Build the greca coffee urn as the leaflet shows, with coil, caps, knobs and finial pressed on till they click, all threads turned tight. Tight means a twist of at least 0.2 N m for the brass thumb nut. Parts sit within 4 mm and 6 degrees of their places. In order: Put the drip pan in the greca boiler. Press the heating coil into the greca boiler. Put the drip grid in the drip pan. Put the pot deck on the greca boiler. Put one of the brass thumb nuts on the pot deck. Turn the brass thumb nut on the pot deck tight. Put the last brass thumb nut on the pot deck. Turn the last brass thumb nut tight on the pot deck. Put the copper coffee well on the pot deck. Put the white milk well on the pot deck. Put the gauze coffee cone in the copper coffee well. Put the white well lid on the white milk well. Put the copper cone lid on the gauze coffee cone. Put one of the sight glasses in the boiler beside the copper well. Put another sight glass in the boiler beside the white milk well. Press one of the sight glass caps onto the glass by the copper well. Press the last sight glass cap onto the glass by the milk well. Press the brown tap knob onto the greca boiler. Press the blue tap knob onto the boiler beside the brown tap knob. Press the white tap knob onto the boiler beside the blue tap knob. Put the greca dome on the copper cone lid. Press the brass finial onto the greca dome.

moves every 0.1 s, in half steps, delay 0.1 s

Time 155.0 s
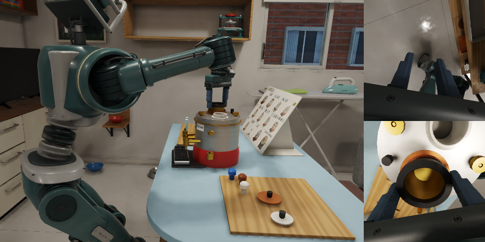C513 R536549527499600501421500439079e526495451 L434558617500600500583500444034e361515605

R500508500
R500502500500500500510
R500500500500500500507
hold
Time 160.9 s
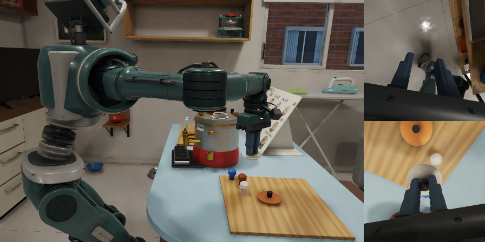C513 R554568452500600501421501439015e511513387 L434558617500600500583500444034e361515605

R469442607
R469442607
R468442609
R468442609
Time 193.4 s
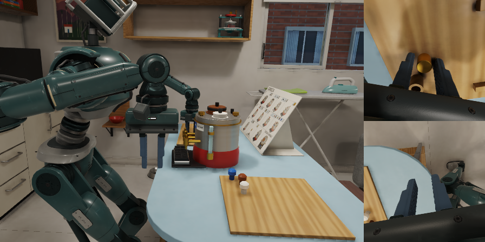C513 R484558394500600500400500492024e414522374 L514599588500600500587500451032e459520633

hold
L500500500500500500479
hold
hold
hold
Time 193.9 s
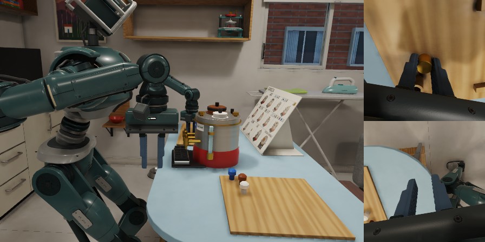C513 R484558394500600500400500492024e414522374 L514600588500600500587500451021e460521633

hold
hold
L503472490500498500500
L507444477500494500500e512478495
L515422452500484500500e527468487
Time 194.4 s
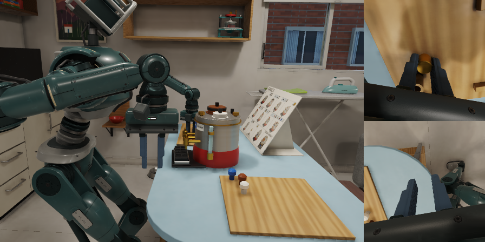C513 R484558394500600500400500492024e414522374 L514597587500600500588500452020e460520633

L520412427500474500500
L525406414500470500500
L525406414499468502500
L525406414499468502500
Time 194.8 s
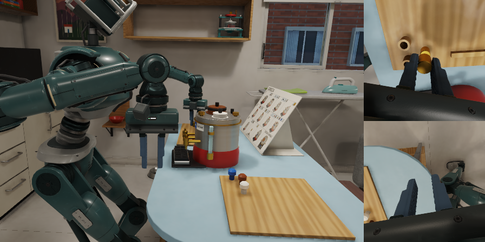C513 R484558394500600500400500492024e414522374 L518579573500600501594500467020e468513628

L523406413500468500500e554454444
L522408415500468500500
L522414419500470500500
L517458439500480500500
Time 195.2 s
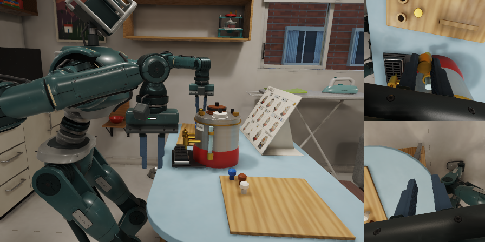C513 R484559394500600500400500492024e414522374 L523559555500600501600500491020e480504616

L511500461500488500500
L507514481
L503506495
hold
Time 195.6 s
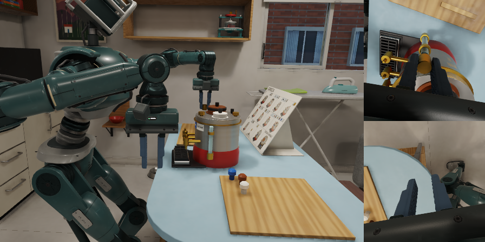C513 R484558394500600500400500492024e414522374 L526554545500600502600500502020e486502608

hold
L501512503
L499524502
L499524502498500499500
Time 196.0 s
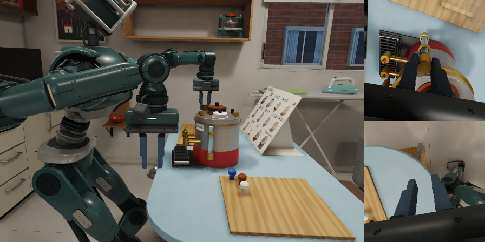C513 R484558394500600500400500492024e414522374 L526555545500600501600500502020e486503608

L500520500
L500522500
L500524500
L500516500
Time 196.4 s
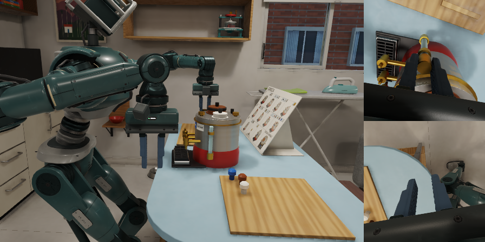C513 R484558394500600500400500492024e414522374 L526560545500600500600500502020e486505609

hold
hold
L500510500e501498498
L500520500e501500498
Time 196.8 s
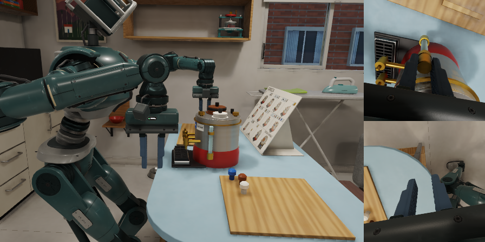C513 R484558394500600500400500492024e414522374 L526562545500600500600500502020e486506609

L499526502
L499534502
L499534502
hold
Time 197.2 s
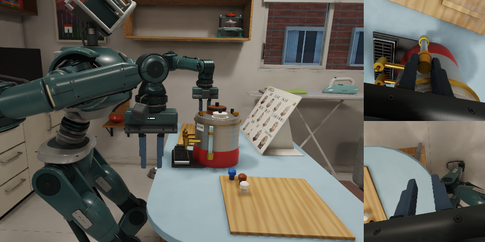C513 R483558394500600500400500492024e414522374 L526563545501600500600499502021e486506609

hold
L499514502
L499500502
L499496502
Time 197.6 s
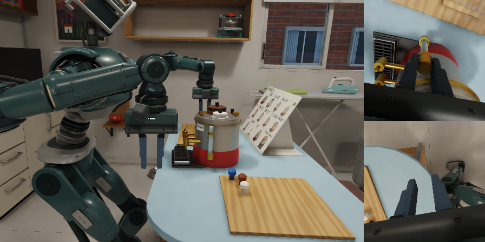C513 R484559394500600500400500492024e414522374 L526564545501600500600499502021e486506609

hold
hold
hold
L500500500500500500500
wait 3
L500500500500500500510
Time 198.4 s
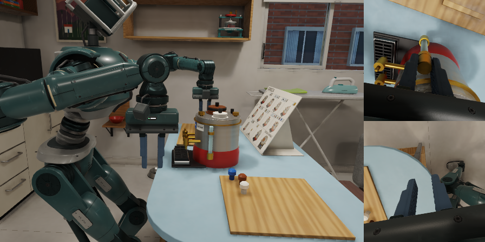C513 R484558394500600500400500492024e414522374 L526564545500600500600500502020e486506609

hold
hold
hold
L500498500
L498476504502500501500
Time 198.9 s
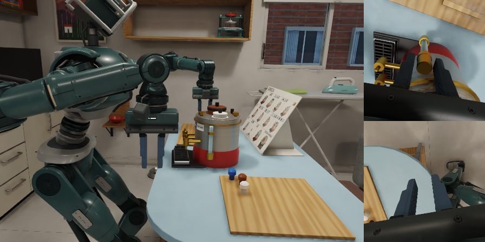C513 R484558394500600500400500492024e414522374 L526564545500600500600500502030e486506609

L496450507502502501500
L494444521500524500500
L489460539500552500500
L485486548500572500500
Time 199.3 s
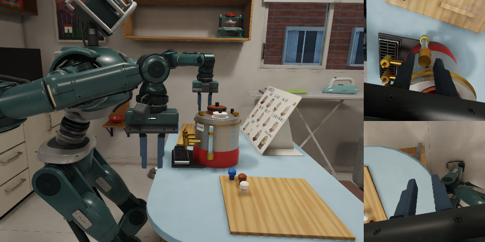C513 R484558394500600500400500492024e414522374 L526557546500600501600500499030e485503610

L485510548500584500500e470510539
L485532548500588500500e471518537
L485544548500588500500e467524539
L484568550500582500500e470532534
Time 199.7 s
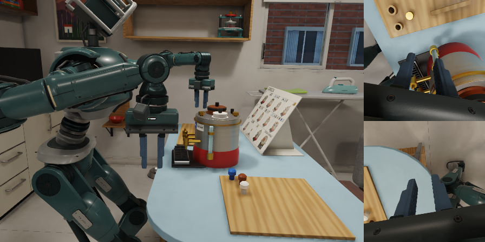C513 R484558394500600500400500492024e414522374 L522556558500600500580500440030e478505618

L485592548500574500500
L488608543500556500500
L488612537500534500500
L489594526500520500500
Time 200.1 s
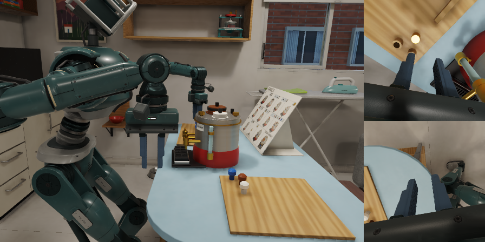C513 R484558394500600500400500492024e414522374 L519575568500600500538500407030e471514625

L494568517501512498500
L498538508501506498500
hold
hold
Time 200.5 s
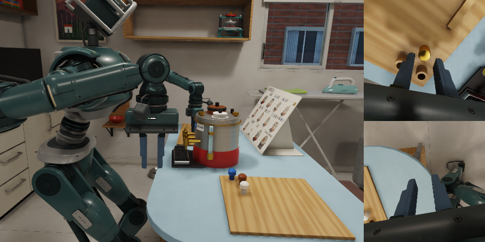C513 R484558394500600500400500492024e414522374 L517590572500600500527500404030e469520627

hold
hold
L500500500
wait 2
L501518498
L501536498e508508493
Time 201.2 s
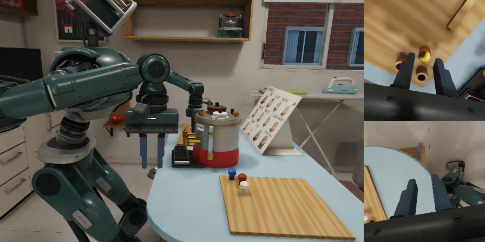C513 R484558394500600500400500492024e414522374 L518591572500600500527500404030e469520627

L501542498
L502536501
L500522500
L500508500
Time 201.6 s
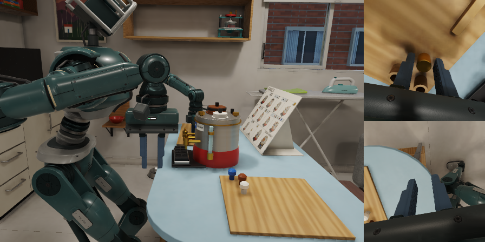C513 R484558394500600500400500492024e414522374 L518599572500600500527500404030e470523626

hold
L500500500500500500480
hold
hold
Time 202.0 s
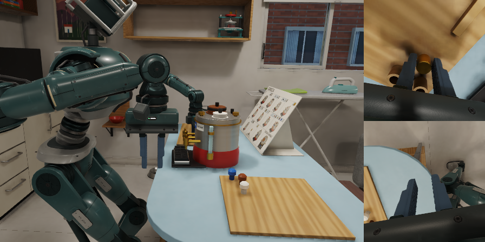C513 R484558394500600500400500492024e414522374 L518599572500600500527500404022e471523626

hold
hold
hold
L501472494
L501440485
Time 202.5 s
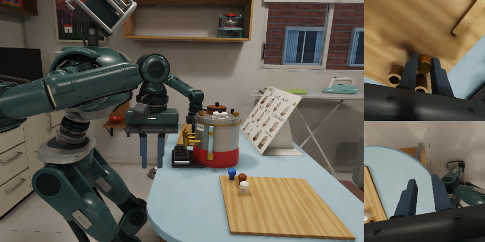C513 R484558394500600500400500492024e414522374 L518599572500600500527500404021e471523626

L503408472
L505390462e520456487
L508380457e523450480
L507378454e527448473
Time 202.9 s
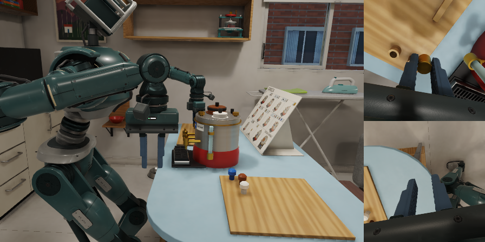C513 R484558394500600500400500492024e414522374 L519578565500600500527500404021e472516625

L505382449499498502500e530452466
L507388441499492502500e536450455
L510402422500486500500e543448441
L512418403500480500500
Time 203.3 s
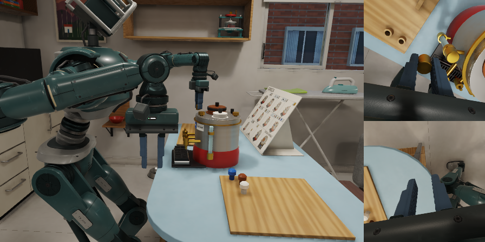C513 R484558394500600500400500492024e414522374 L520553553500600500531500405021e479505618

L513442388500472500500
L515462380500466500500
L515482376500462500500e544476393
L514492373498460499500e536478386
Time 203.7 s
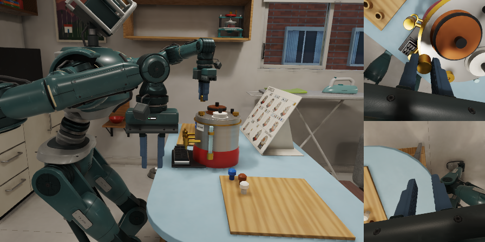C513 R484558394500600500400500492024e414522374 L523542529500600501551501414021e490497598

L516498374498458499500e528484380
L517504377500460500500e519494380
L515526385500466500500e514510386
L511550401499474497500e509522402
